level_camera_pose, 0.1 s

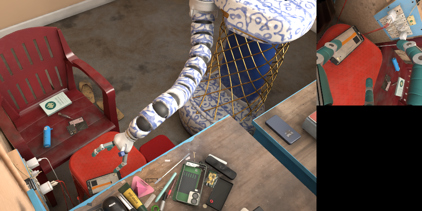R -198 1230 735, -68 69 -26, -62 -34 71, 119, tips 0 -67 147, 58 34 147, -59 34 146. Camera 1836, 1 77 64, 100 -2 0
R450807434432569474438466571119t500500500i500500500m500500500

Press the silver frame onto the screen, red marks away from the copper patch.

done
